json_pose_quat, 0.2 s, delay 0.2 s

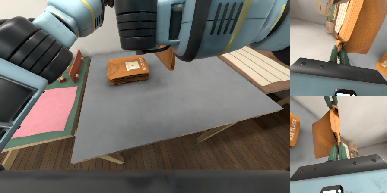R 605 -72 281, 87 -41 -27, 11 -36 93, 7. L 753 -29 286, 24 -90 -36, -11 35 -93, 8. Base. Head 0 52. Camera 221 0 394, 62 0 -79, 0 -100 0
{"right": {"position": [0.605, -0.072, 0.281], "rotation": [0.461, 0.726, 0.325, 0.393], "gripper": 0.007}, "left": {"position": [0.753, -0.029, 0.286], "rotation": [0.068, -0.116, 0.817, -0.560], "gripper": 0.008}, "base": [0.000, 0.000, 0.000], "head": [0.001, 0.908]}

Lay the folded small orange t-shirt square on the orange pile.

{"right": {"rotation": [0.462, 0.725, 0.324, 0.394], "gripper": 0.000}, "left": {"position": [0.753, -0.029, 0.287], "rotation": [0.069, -0.115, 0.817, -0.561]}, "base": [0.005, 0.014, -0.006], "head": [0.000, 0.906]}
